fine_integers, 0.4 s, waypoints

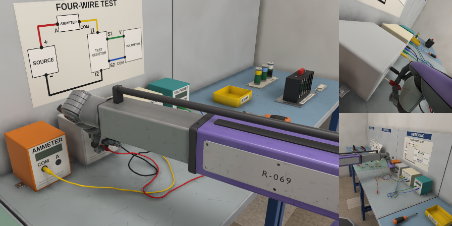R 727 -303 51, 17 -6 -98, -34 -94 0, 0, tips 18 38 104, 19 57 103, 7 32 70, -8 28 64, -17 31 57. Base. Camera 304 426 532, 26 -88 -40, -96 -28 0
72698,-30320,5140,30554,-5327,2736,0,1767,3848,10403,1944,5660,10314,662,3234,6990,-765,2843,6422,-1710,3097,5661,0,0,0

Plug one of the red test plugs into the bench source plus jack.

73466,-30637,5144,30550,-5329,2754,0,2138,6029,8402,2353,3745,8882,661,3241,6989,-784,2836,6383,-1658,3094,5759,12,-2,1
